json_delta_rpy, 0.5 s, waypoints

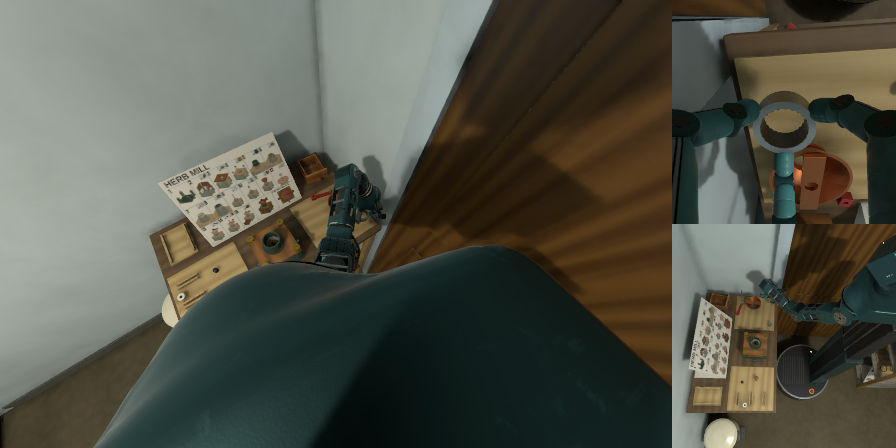R 389 -363 888, 0 0 -100, 53 85 0, 46, tips 0 -31 151, 27 16 151, -28 16 151. Base. Camera 83 -36 1662, 38 -25 -89, -55 -84 0

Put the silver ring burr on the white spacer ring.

{"arm": {"position": {"x": 36.7, "y": 181.2, "z": 59.1}, "rotation": {"roll": 0.2, "pitch": -0.2, "yaw": 33.2}, "grip": 0.22, "thumb": {"thumb_x": 0.0, "thumb_y": 17.1, "thumb_z": -6.4}, "index": {"index_x": -24.3, "index_y": -13.6, "index_z": -11.9}, "middle": {"middle_x": 25.3, "middle_y": -14.6, "middle_z": -11.9}}}
